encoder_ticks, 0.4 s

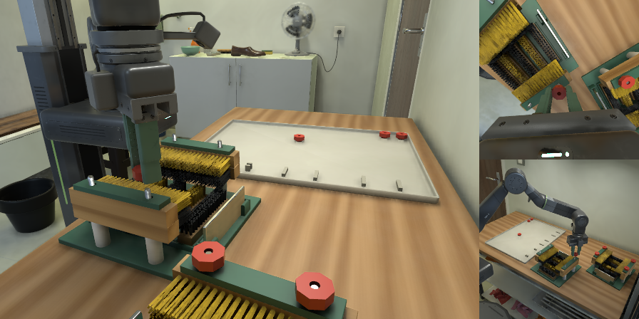R joints 45 55 57 0 68 -98, 472 -496 145, 0 0 -100, 81 -59 0, 27. Torso joints 434. Base. Camera 693 -799 301, -30 88 -38, 95 32 -1
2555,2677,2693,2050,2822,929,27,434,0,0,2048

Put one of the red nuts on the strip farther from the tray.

2555,2687,2699,2050,2807,929,15,434,0,0,2048
